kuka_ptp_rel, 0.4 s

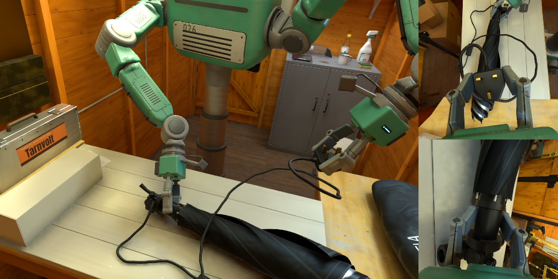R joints 82 -16 53 70 27 39 29, 543 213 45, 61 46 -64, 68 10 72, 37. L joints 148 25 -33 98 -140 59 -131, 464 511 292, 26 -51 -82, -89 -45 0, 47. Torso joints 462. Base. Camera 944 545 561, -74 -44 -50, -55 83 8

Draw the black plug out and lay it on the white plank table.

R: PTP_REL {A1 -0.01, A2 -0.01, A3 -0.01, A4 -0.05, A5 0.03, A6 -0.04, A7 -0.03}
R: GRIP(27.3)
L: PTP_REL {A1 -1.02, A2 1.61, A3 1.58, A4 5.06, A5 1.25, A6 -5.53, A7 -4.45}
L: GRIP(37.3)
